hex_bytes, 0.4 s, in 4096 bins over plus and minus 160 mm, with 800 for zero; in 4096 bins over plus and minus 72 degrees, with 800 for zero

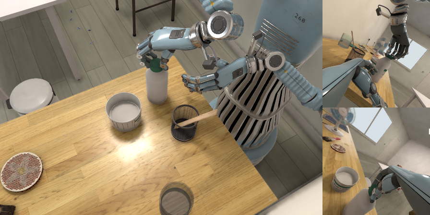R -7 631 532, -3 100 2, -96 -3 28, 35, tips 17 64 127, 25 114 128, 7 116 128, -11 105 122, -28 109 106. L 129 724 596, -73 30 62, 65 0 76, 108, tips 16 -27 126, 25 -151 127, 7 -152 127, -11 -152 122, -28 -154 105. Camera 806, 1 86 52, 100 -1 0

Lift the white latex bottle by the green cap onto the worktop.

7FD7FE807800800800D117F97B581180783F80D7FE82A80880080080080080080080080080080080080000B800800800800800800800800800800800800800800800
